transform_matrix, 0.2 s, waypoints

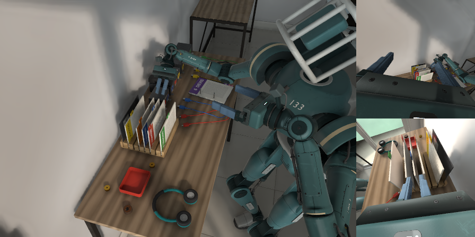R 456 -459 174, 45 68 -58, 83 -56 0, 20. L 366 66 557, 57 -82 -7, -82 -55 -17, 110. Base. Camera 664 637 1112, -18 -68 -71, -96 28 -2
right matrix: 0.326 0.829 0.455 0.456 0.476 -0.559 0.679 -0.459 0.817 -0.005 -0.577 0.174; gripper: 0.020
left matrix: -0.102 -0.817 0.567 0.366 -0.154 -0.551 -0.821 0.066 0.983 -0.171 -0.069 0.557; gripper: 0.110
base: 0.000 0.000 0.000

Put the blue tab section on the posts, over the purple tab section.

right matrix: 0.321 0.831 0.454 0.457 0.478 -0.556 0.679 -0.457 0.817 -0.001 -0.576 0.172
left matrix: -0.102 -0.817 0.567 0.366 -0.154 -0.551 -0.821 0.067 0.983 -0.170 -0.070 0.557
